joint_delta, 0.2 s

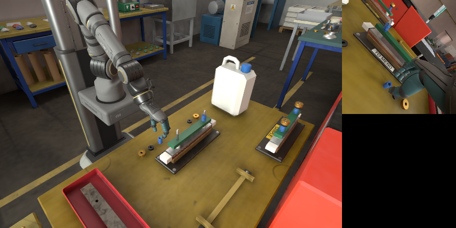R joints 70 14 60 118 -11 19 -6, 497 -71 52, 0 0 -100, 100 1 0, 28, tips 13 20 105, 20 60 105, 6 60 105. Torso joints 364. Base. Camera 876 -404 497, -56 58 -59, 72 70 0

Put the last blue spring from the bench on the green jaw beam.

R445521444508460470531499i500500500m500500500 B500500500
